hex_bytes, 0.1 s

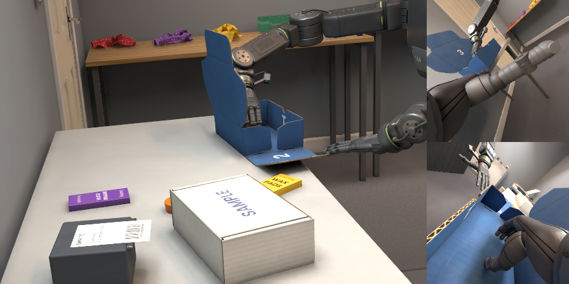R 75 450 1536, 2 99 -15, 15 -15 -98, 48, tips 12 9 104, 17 70 105, 3 70 105, -10 70 102, -23 72 91. L 298 498 1329, -21 96 20, 69 29 -66, 81, tips 102 0 26, 23 -121 81, 3 -128 86, -14 -122 82, -32 -104 71. Base. Camera 1270, -2 29 96, 100 7 0

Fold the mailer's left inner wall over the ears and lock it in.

80080080080080080059C8008008008008008008008008008008008008008008007F8801863800800800000800800800800800800800800800800800800800800800800800800
